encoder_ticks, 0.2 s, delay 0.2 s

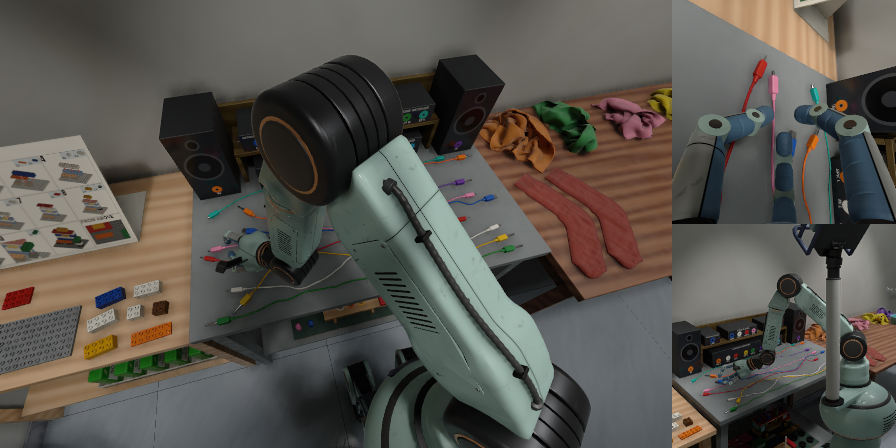R joints -33 40 126 -11 -50 57, 429 360 70, 58 60 -55, 81 -43 40, 24, tips 0 -20 147, 18 10 147, -17 10 146. Torso joints 260. Base. Head -15 58. Camera 40 193 714, 51 -14 -85, -26 -97 0
1674,2507,3485,1925,1484,2701,24,0,-20,147,18,10,147,-17,10,146,260,0,0,2048,1877,2708

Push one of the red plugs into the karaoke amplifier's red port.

1608,2543,3454,1997,1481,2682,24,0,-20,147,17,10,146,-17,10,146,260,0,0,2048,1879,2707
